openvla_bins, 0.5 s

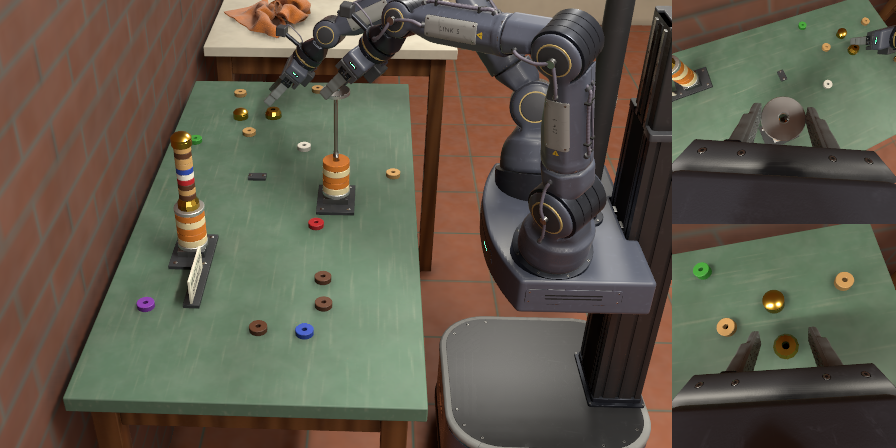R -158 -322 2164, -64 59 49, 12 -55 82, 61. L -1 -272 1717, -57 44 70, 50 -48 72, 56. Base. Camera 1760, 0 -83 -56

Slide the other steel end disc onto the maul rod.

128 128 128 128 128 128 141 128 180 162 128 128 128 108 128 128 128
